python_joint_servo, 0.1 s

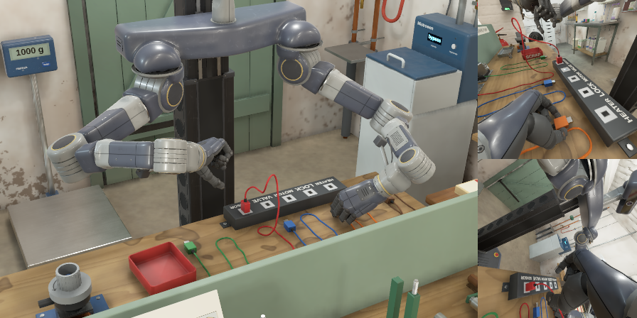R joints 60 77 -74 90 142 -104 -109, 354 -168 165, -2 57 -82, -81 48 34, 25, tips 15 19 124, 15 74 126, 7 43 74, -10 40 66, -22 39 59. L joints 36 66 -75 65 109 -100 -52, 430 133 15, -51 1 -86, 4 100 -1, 10, tips 16 -28 124, 15 -63 126, 6 -43 74, -10 -40 66, -21 -39 60. Torso joints 469. Base. Camera 1516 -717 900, -78 40 -48, 46 89 0
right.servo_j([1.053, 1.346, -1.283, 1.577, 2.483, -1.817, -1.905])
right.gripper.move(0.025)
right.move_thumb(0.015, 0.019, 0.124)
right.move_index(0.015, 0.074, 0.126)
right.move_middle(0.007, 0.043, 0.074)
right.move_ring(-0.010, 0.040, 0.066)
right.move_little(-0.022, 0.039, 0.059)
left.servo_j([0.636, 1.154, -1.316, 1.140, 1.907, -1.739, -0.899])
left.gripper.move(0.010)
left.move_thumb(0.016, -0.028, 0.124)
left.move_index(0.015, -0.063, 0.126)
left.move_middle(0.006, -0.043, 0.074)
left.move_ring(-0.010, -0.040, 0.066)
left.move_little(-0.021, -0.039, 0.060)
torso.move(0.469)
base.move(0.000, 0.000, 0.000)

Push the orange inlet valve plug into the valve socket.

right.servo_j([1.050, 1.352, -1.289, 1.570, 2.485, -1.814, -1.886])
right.move_thumb(0.015, 0.018, 0.125)
right.move_index(0.015, 0.074, 0.125)
right.move_middle(0.007, 0.043, 0.075)
right.move_little(-0.021, 0.039, 0.059)
left.servo_j([0.640, 1.159, -1.322, 1.147, 1.917, -1.736, -0.896])
left.gripper.move(0.000)
left.move_thumb(0.018, -0.055, 0.116)
left.move_index(0.019, -0.043, 0.117)
left.move_middle(0.006, -0.043, 0.071)
left.move_ring(-0.010, -0.040, 0.063)
left.move_little(-0.021, -0.039, 0.057)
